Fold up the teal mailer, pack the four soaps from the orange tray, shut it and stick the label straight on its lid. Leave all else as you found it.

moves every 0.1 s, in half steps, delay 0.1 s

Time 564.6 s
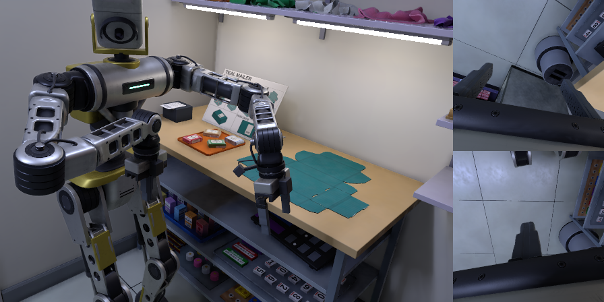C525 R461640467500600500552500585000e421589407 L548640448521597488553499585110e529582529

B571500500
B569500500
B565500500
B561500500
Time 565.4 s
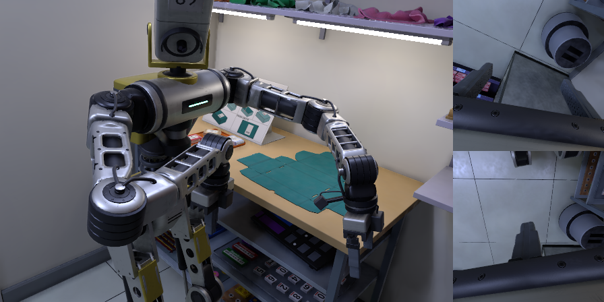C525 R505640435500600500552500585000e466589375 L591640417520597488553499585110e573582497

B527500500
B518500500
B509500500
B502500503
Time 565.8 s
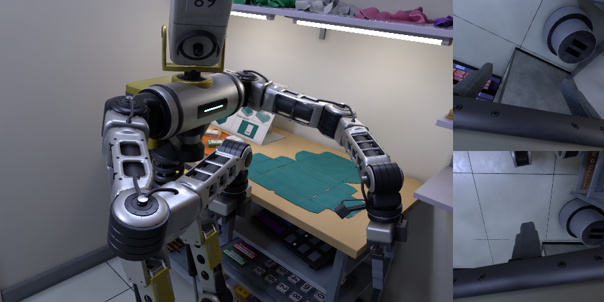C525 R513641429500600500552500585000e476589368 L600640411520597488553499585110e583582490

B500500508
B500500516
B500500524
L502500502 B500500532
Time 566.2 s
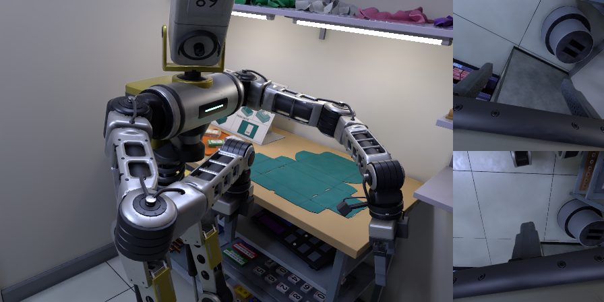C525 R515640430500600500549500587000e479589367 L602640415521597489550499587110e583582492

R500500502 B500500540
L500500502 B501500547
B501500554
B500500560
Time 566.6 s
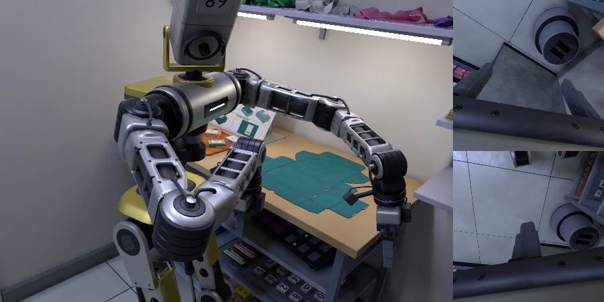C525 R522640436500600500538500592000e493589369 L610640431522597491539499592110e582582504

L500500502 B500500565
B500500570
R502500500 B500500575
B500500579
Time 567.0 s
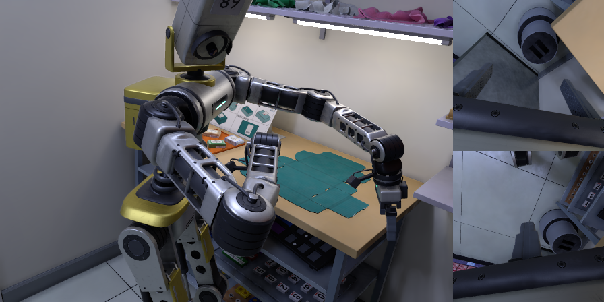C525 R532640446500600500519500598000e516589374 L619640459524597496520499598110e578582524

B500500581
B500500583
B500500584
B500500585
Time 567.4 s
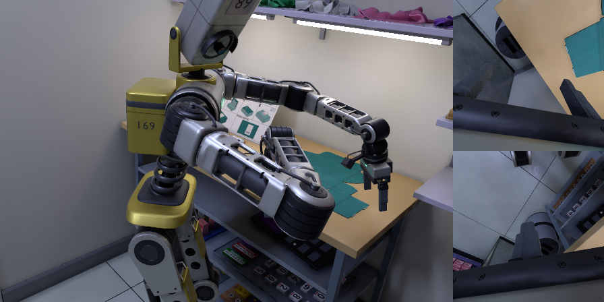C525 R541640460500600500495500600000e542589386 L622640494524597501496499600110e567582547

B500500585
B500500584
B500500582
B500500579
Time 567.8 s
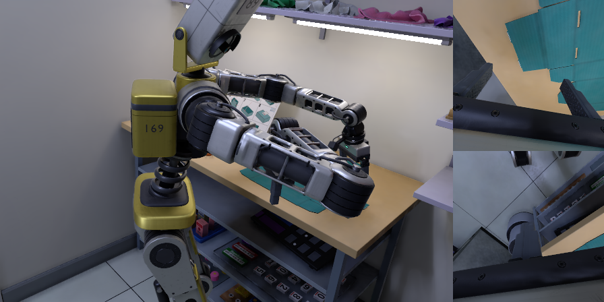C525 R546640477500600500470500596000e566589406 L617640530523597507471500596110e550582568

B500500575
B500500571
B500500567
B500500562
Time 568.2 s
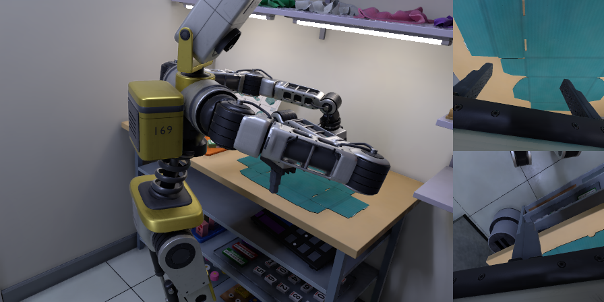C525 R547640493500600500450500587000e582589428 L604640560521597512451500587110e530582582

B500500555
B500500548
B500500541
L502500498 B500500534
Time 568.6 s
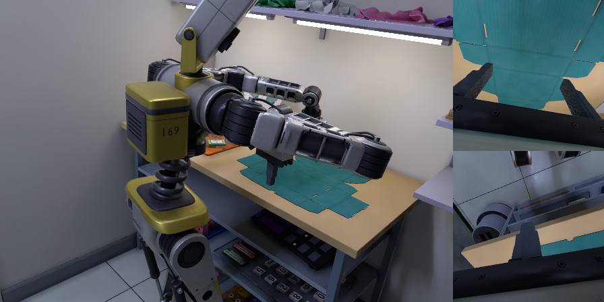C525 R546640504500600500437500578000e591589446 L592640579518597515438500578110e514582590

R500500498 B500500527
B500500519
B500500510
L502500498
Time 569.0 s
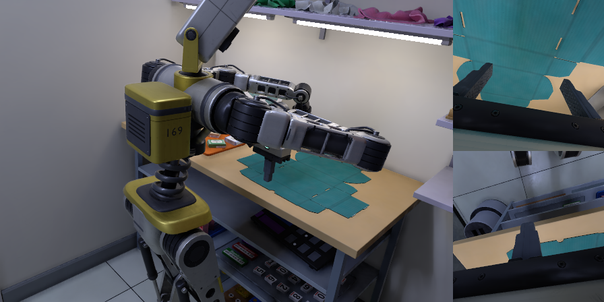C525 R544640509500600500432500573000e594589456 L585640587517597517432500574110e505582592

hold
hold
hold
R492522503 L499522496
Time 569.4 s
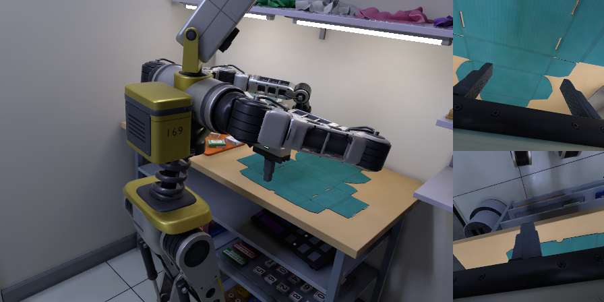C525 R544640508500600500432500573000e594589456 L585640587517597517432499573110e505582592

R485548506 L499546492
R477572509 L496574488500502500500
R477584509500502500500 L497584490
R483578506 L497578492
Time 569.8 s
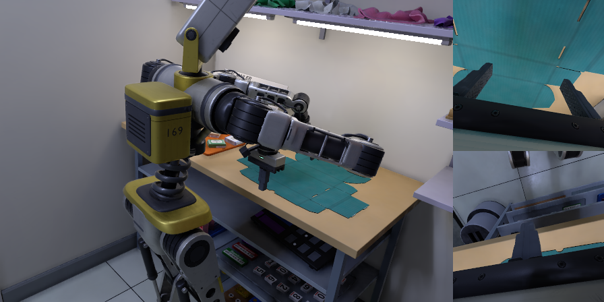C525 R541652510500600500432500573000e593594459 L585651585517597516433499574110e505586591

R494560503 L497560496
R500532500 L500532498
R500510498 L500510500
hold
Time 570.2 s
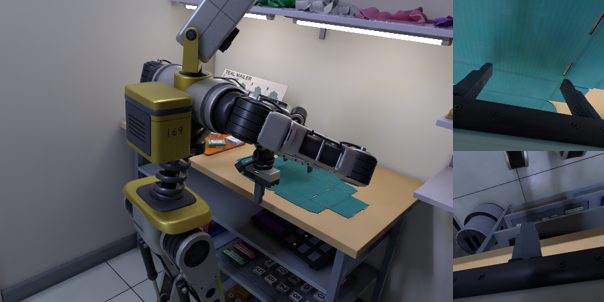C525 R540662510500600500432500573000e590601460 L585662584517597516433499574110e506593589

R500500500
L500504500
L500518502504500497500
L498534502505500495500
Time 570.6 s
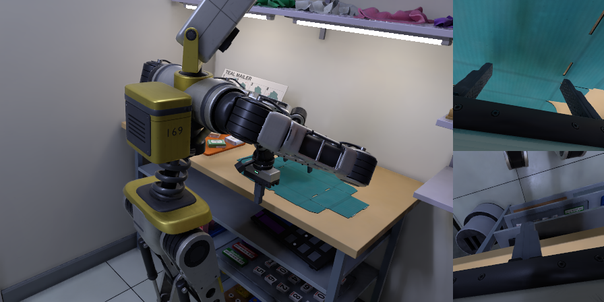C525 R539662510500600500432500573000e590602460 L585662584518597517433499574110e506593589

L498538500503500495500
L500532500503500495500
L500528500503500495500
L498528498503502495500
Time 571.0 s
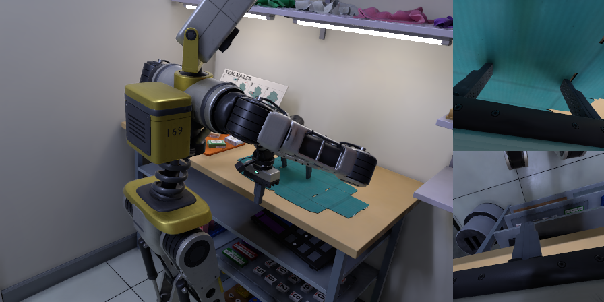C525 R539662510500600500432500573000e590602460 L585669584521596520433500574109e505596588

L480530489500500502500
L464530477
L447530465493500509500
L438532460491500511500
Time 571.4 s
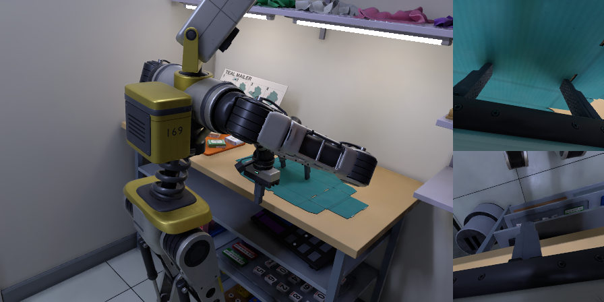C525 R540662510500600500432500573000e590601460 L582669582524595522433500574110e503596590

L436532459491500511500
L436532459491500511500
L436532459491500511500
L436532459490500514500
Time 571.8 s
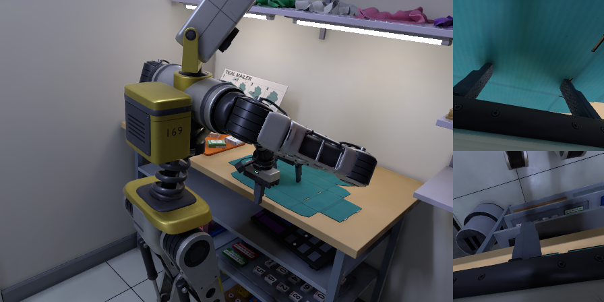C525 R539662510500600500432500573000e590602460 L572669576521596519433500574110e498596594

L433532457490500514500
L433532457490498514500
L436532459
L442532464491500511500
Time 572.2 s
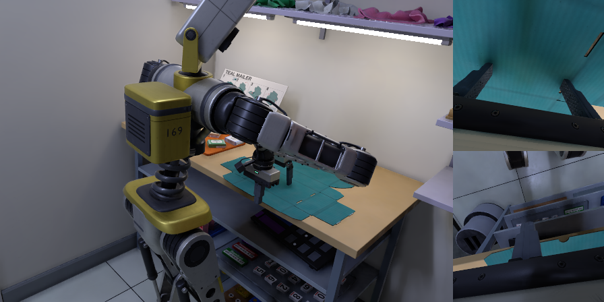C525 R539662510500600500432500573000e590602460 L562669568517597516432500573110e495597597

L458532476
L472532486
hold
hold
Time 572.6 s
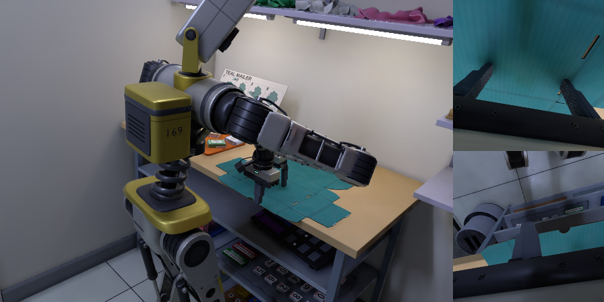C525 R539662510500600500432500573000e590602460 L558669565515598514432500573110e493597599

L485512492
L487496494
L504496501
L523504507500498502500
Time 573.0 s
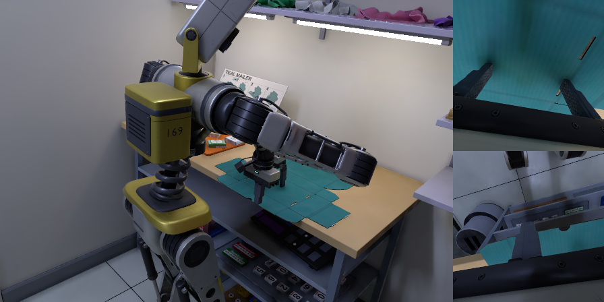C525 R539662510500600500432500573000e590602460 L556669565513598512432500573110e492597599

L521520505
L508528503
L499530504
hold
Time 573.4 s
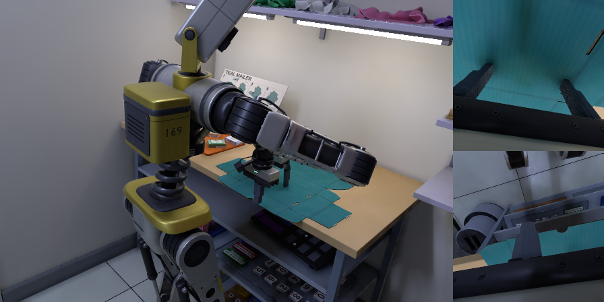C525 R539662510500600500432500573000e590601460 L559669565513598512431500573109e494597597

hold
hold
R514516500500498500500 L495530505
R526532498 L491530505
R524538501
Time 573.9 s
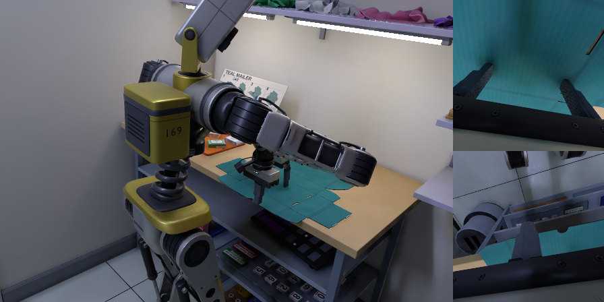C525 R540663510500600500432500573000e590602459 L559669565513598512431500573109e495597597

R517534506 L491530505
R514528510
R514522512
R514514514
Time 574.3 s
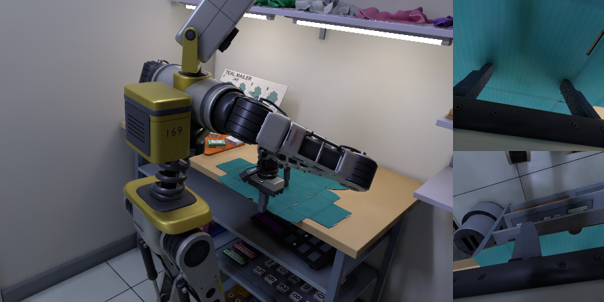C525 R544671511500600500432500573000e590603457 L559669565513598512431500573109e494597597

R514504514
R512492510504500497500
R512482512509500493500
R512474512514500488500
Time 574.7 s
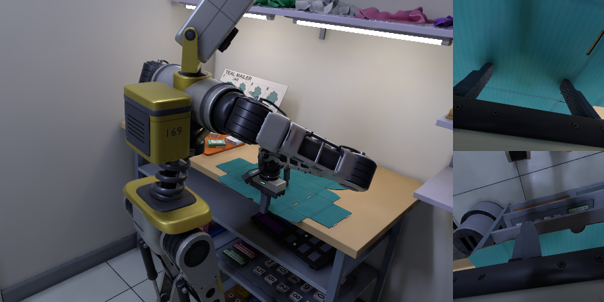C525 R546672512500600500431500573000e590603457 L559669565513598513431500573109e494597597

R514466516520500485500
R519460520526498486500
R524454527529498492500
R533454534527498504500
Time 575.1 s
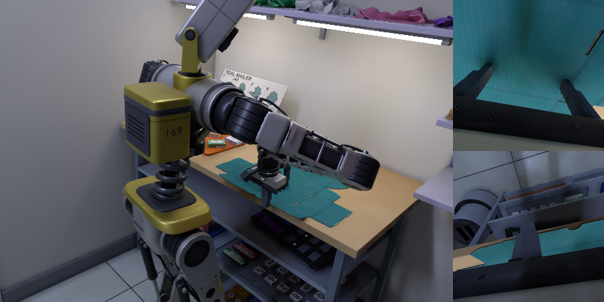C525 R547666514508599512431497572000e591601454 L559669566513598513431500572109e494597598

R540460539519496518500
R546470542510496527500
R549482544502498532500
R551494545501500532500
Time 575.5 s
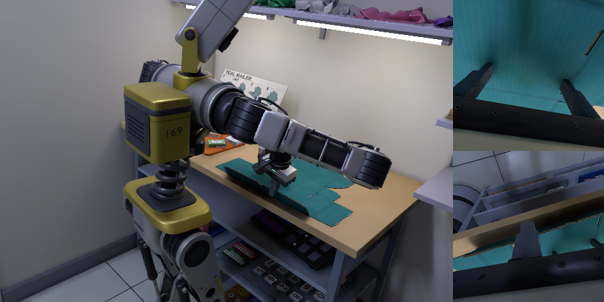C525 R553658520497597525430480569000e592595445 L559669566514598513431500572109e494597598

R551504547502500528500
R547518544503500518500
R542530541501500508500
R533534532
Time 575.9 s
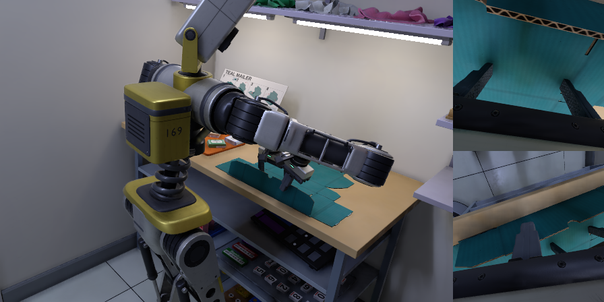C525 R562658528477594525435467568000e593594446 L559669566514598513431500572109e494597598

R525536523
R521536517
R525542519
R523542517
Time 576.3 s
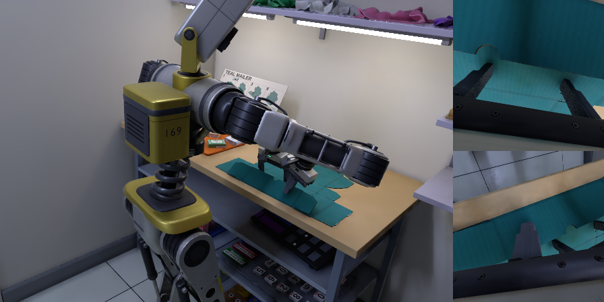C525 R566663532475594525435465568000e592596450 L559669566514598513431500572109e494597597

R518534510
R512518502497502494500
R507500491495502493500
R499484478492502489500
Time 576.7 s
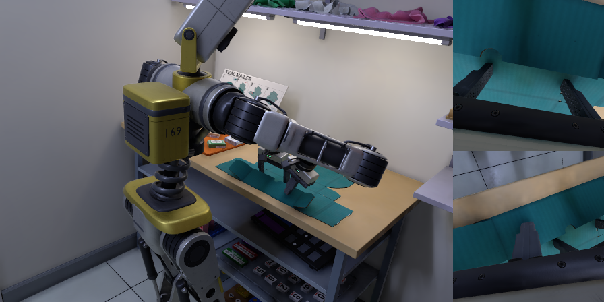C525 R567664533476594525435465568000e592596450 L559669566514598513431500572109e494597597

R493472463492502483500
R487476453491502477500
R487484451490502475500
R490492457493502479500
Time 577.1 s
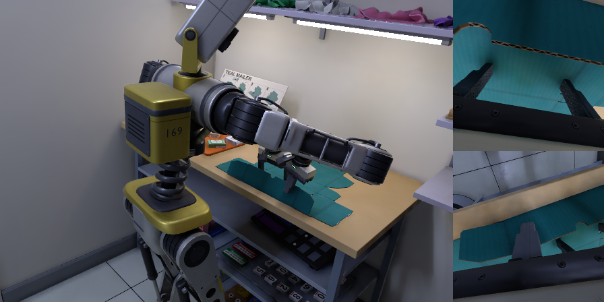C525 R565659526487597520432476570000e593593447 L559669566513598513431500572109e494597598

R494496469496502482500e501488496
R496498484497502490500
R499500496 L490530501
hold
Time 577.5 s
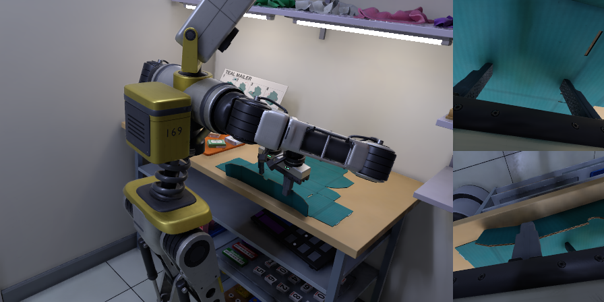C525 R563657519500599517431488572000e594591446 L559669566513598513431500572109e494597598

hold
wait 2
R503504504
hold
hold
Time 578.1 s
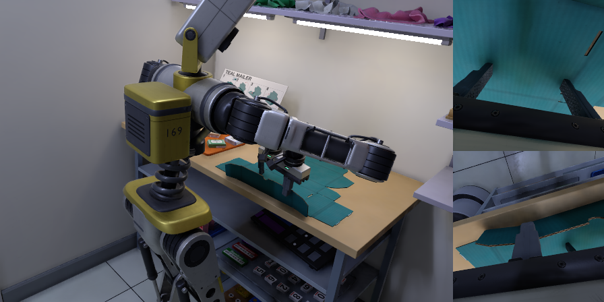C525 R563658519499599516431488572000e594591446 L559669566513598513431500572109e494597598

hold
R523510493500498500500
R544520482500494500500
R554530470
R552536466498496500500
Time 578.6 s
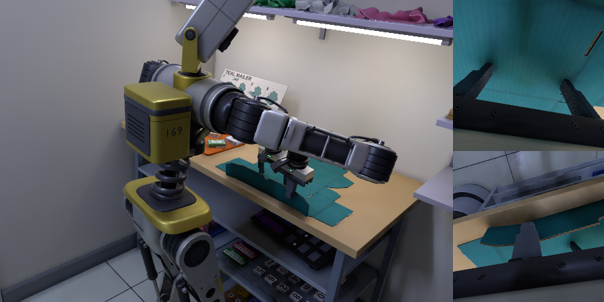C525 R567660517499599516430488570000e593590442 L559669566513598513431500572109e494597598

R555546462
R542540470
R522522483
R510508497
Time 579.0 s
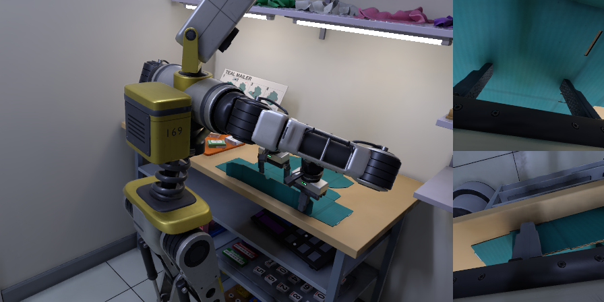C525 R577667510499599516429488569000e591590434 L559669566513598513431500572109e494597598

R514498514497500505500
R525494531495500509500
R523492551494500513500
R511490567496498517500
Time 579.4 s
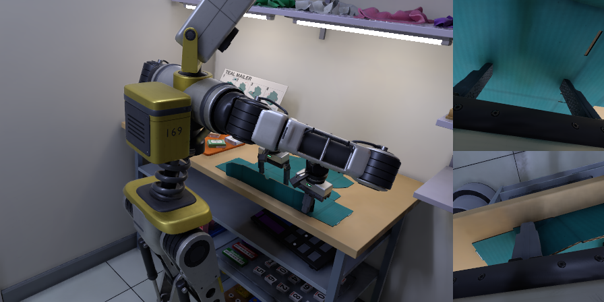C525 R580667512496599514429487569000e592590436 L559669566513598513431500572109e494597598

R492492574504498518500
R476498572513500518500
R455504555517500518500
R444506536516500516500
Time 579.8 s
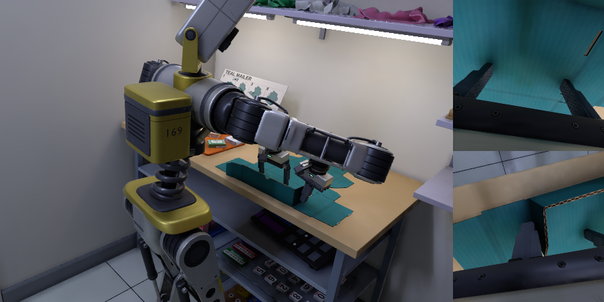C525 R579666526483597516431477568000e593593448 L559669566513598513431500572109e494597598

R444508516512500512500
R452506505507500507500
R474504500505500503500
R496504501
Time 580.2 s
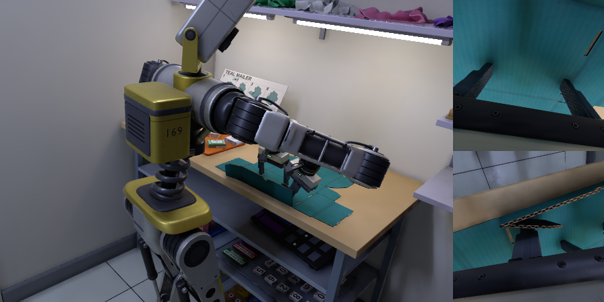C525 R568667530475594525433465566000e592596448 L559669566513598513431500572109e494597598

R524502501498500498500
R550500499495500497500
R575498487489500491500e506478503
R594498477484500486500
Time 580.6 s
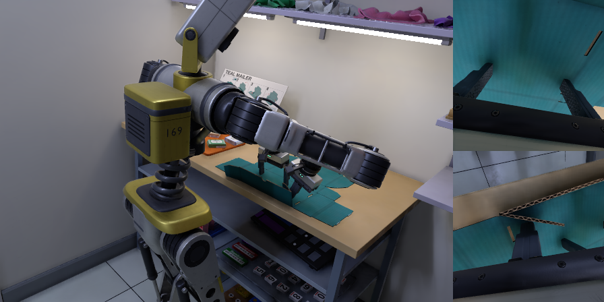C525 R571666530476594524433466566000e592596448 L559669566513598513431500572109e494597598

R604494477481500482500
R605492483481500480500
R605490501483500482500
R603492516486500486500
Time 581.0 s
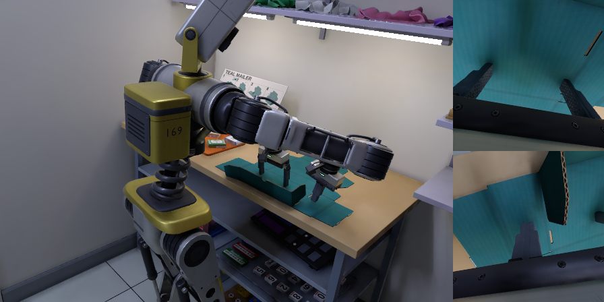C525 R592665525487598513430482569000e594591450 L559669566513598513431500572109e494597598

R599498530488500488500
R590506540488500488500
R573512544490500489500
R550516539493500493500
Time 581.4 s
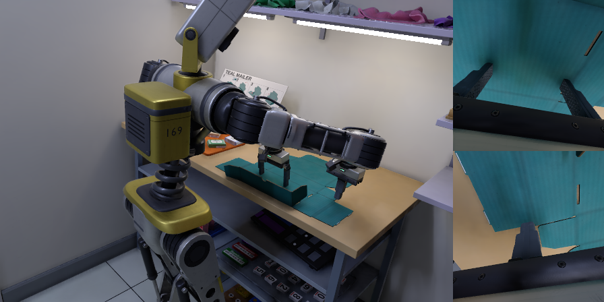C525 R612664531496600503429495570000e594590463 L559669566513598513431500572109e494597598

R526514525
R508508511
R503504504500500498500
hold
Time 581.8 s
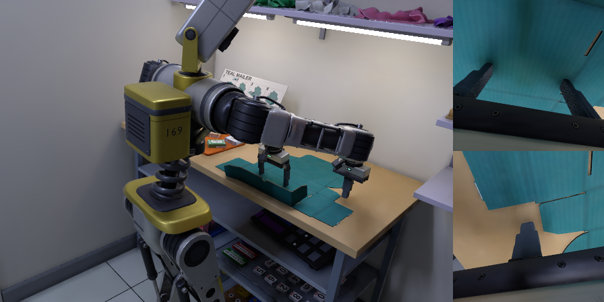C525 R619666536499600500429499570000e591591473 L559669566513598513431500572109e494597598

R500504502
R497512505
R495522505
R493524507
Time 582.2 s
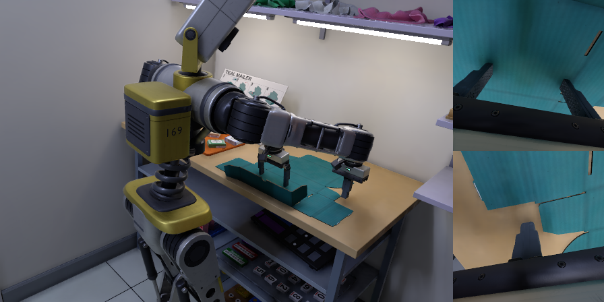C525 R619667536500600500429500570000e591592473 L559669566513598513431500572109e494597598

R493520509
R490512512
R490504514
R491496511502498502500
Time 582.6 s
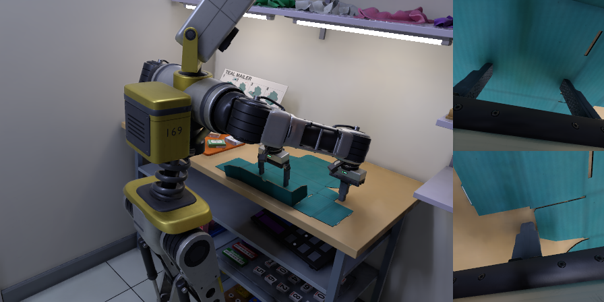C525 R617670537500600500429500570000e590593475 L559669566513598513431500572109e494597598

R495486509505498505500
R491476511510500511500
R490468514514500516500
R484464518521500519500
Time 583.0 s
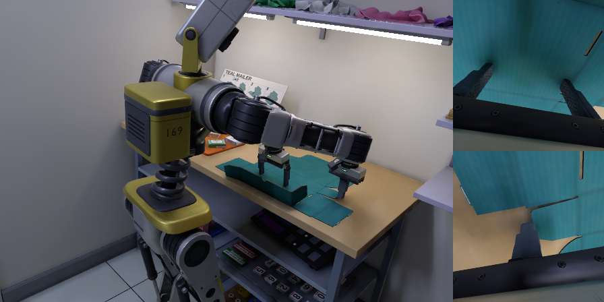C525 R616668538497600503429496570000e591592473 L559669566513598513431500572109e494597598

R477464525523498523500
R465470537524498525500
R454480549524498525500
R445494554519500522500
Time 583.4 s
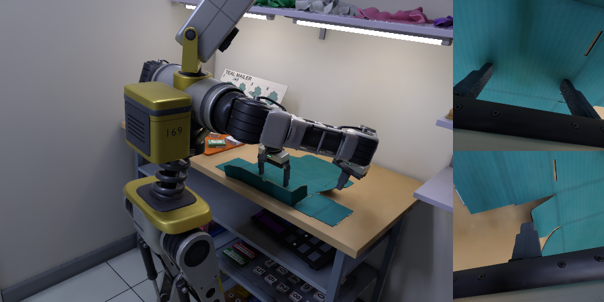C525 R613660542483597517431476568000e592592469 L559669566513598513431500572109e494597598

R450498549514500516500
R452508549512500510500
R458522546507500507500
R465534539503500506500
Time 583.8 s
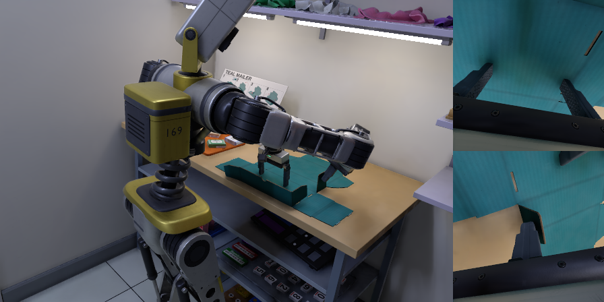C525 R601659552472592528434460564000e591595472 L559669566513598513431500572109e494597598

R472540530
R481540521
R488534516
R495522509
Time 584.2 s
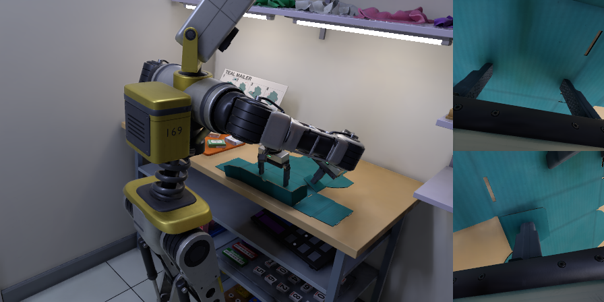C525 R595666559470591529435458563000e587599477 L559669566513598513431500572109e494597598

R501508504500500498500
R507488495495500495500
R518468481490500489500 L492526501499502504483
R529454460483500482500 L490504499499500504500
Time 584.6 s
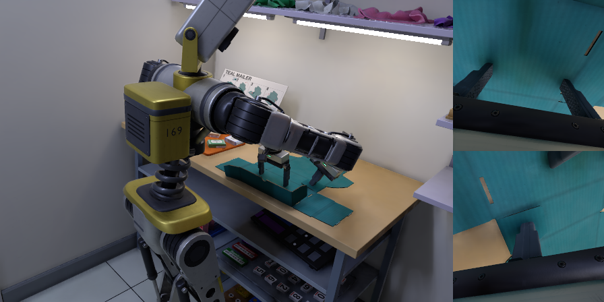C525 R595667559471592528434460564000e587599478 L559669566513598513431500572109e494597598

R526456444477500477500 L486474498496496503460e488494512
R497468438480502473500e524452456 L478434499494496501461
R461484439486502472522 L467406499494496499460
R440502458490502475500 L448408491492498499466
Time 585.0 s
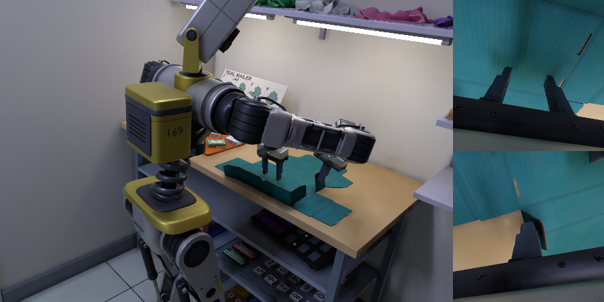C525 R598658549487598515430480568000e592590471 L557663565512599510429501570053e492595600

R436514489495500480540 L431426483490500497486
R439520515498500484531 L417452469490502497500
R445522528500500486540 L409474454494500497496
R450524531500500488531 L405486445494500499500
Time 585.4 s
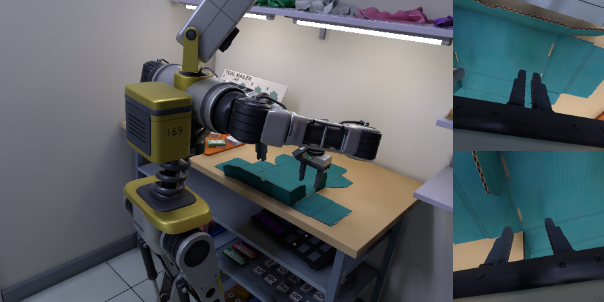C525 R586660545503599511428494569053e593588469 L543647562514599504429507570010e481588608

R454526531501500490527 L407496444494500499495
R463528525501500492500 L425524456496500499500
R474528518501500494503 L447556471496500499500
R487528510 L476568487
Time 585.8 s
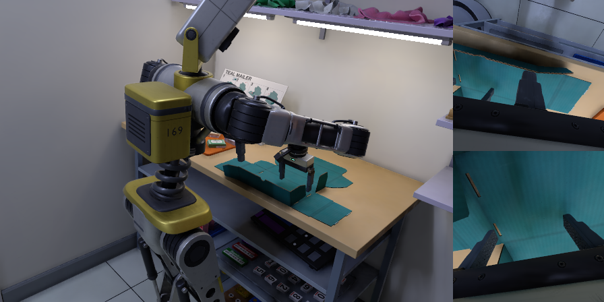C525 R576665551511599512428500569107e590591478 L524647551516599500429511570000e474591610

R494530503 L494564499
R500528500 L503540504
R502530498
R502532498 L502502502
